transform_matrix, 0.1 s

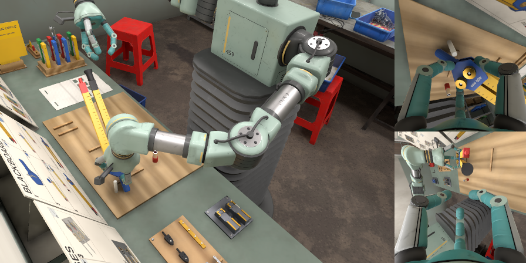R 461 -262 1103, 13 73 -67, -57 -49 -66, 39, tips 0 -28 147, 24 14 147, -24 14 147. L 572 2 869, -9 -35 -93, 76 -62 16, 50, tips 0 39 146, 17 -11 145, -34 -21 146. Base. Camera 855 556 1586, -54 -51 -67, -74 66 10
right matrix: 0.811 -0.571 0.130 0.461 -0.466 -0.495 0.733 -0.262 -0.354 -0.655 -0.667 1.103; gripper: 0.039; thumb: 0.000 -0.028 0.147; index: 0.024 0.014 0.147; middle: -0.024 0.014 0.147
left matrix: 0.639 0.765 -0.087 0.572 0.699 -0.624 -0.351 0.002 -0.323 0.163 -0.932 0.869; gripper: 0.050; thumb: 0.000 0.039 0.146; index: 0.017 -0.011 0.145; middle: -0.034 -0.021 0.146
base: 0.000 0.000 0.000

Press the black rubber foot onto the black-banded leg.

right matrix: 0.913 -0.400 0.078 0.448 -0.362 -0.710 0.604 -0.259 -0.186 -0.580 -0.793 1.110; gripper: 0.040; thumb: 0.000 -0.028 0.146; index: 0.024 0.014 0.146; middle: -0.025 0.014 0.146
left matrix: 0.638 0.765 -0.088 0.572 0.697 -0.622 -0.357 0.002 -0.328 0.166 -0.930 0.870; gripper: 0.035; thumb: 0.000 0.025 0.143; index: 0.013 -0.009 0.144; middle: -0.020 -0.005 0.140
